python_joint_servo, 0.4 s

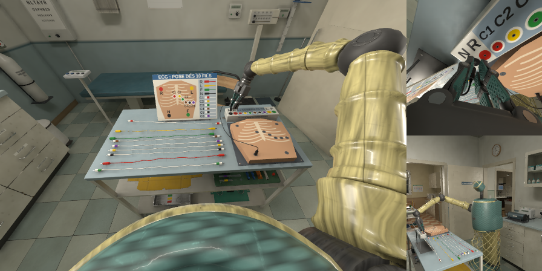R joints 119 35 34 73 -29 -70 -106, 856 -320 930, -18 34 -92, -91 -41 2, 14. Torso joints 606. Base. Head -8 47. Camera 129 -12 1454, 68 -9 -73, -14 -99 0
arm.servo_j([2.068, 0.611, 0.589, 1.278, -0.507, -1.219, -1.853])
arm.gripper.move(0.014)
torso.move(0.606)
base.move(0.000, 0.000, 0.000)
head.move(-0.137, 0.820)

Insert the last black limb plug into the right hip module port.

arm.servo_j([2.055, 0.629, 0.603, 1.276, -0.491, -1.218, -1.874])
arm.gripper.move(0.000)
